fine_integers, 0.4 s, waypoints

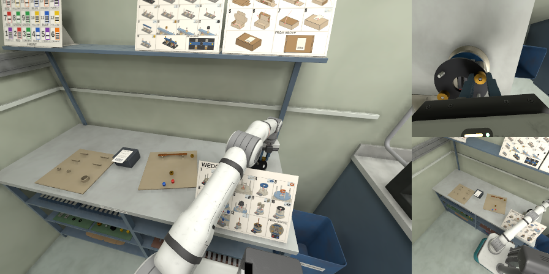R -233 -670 141, 0 1 -100, -99 -15 0, 25. Base. Head -77 36. Camera -58 64 780, 18 -79 -58, -98 -22 0
-23258,-67000,14146,-23772,20425,65,2494,0,0,0,-13497,6249

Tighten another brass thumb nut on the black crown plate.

-23256,-67080,14304,-22258,22093,84,3995,37,-1,0,-13495,6249
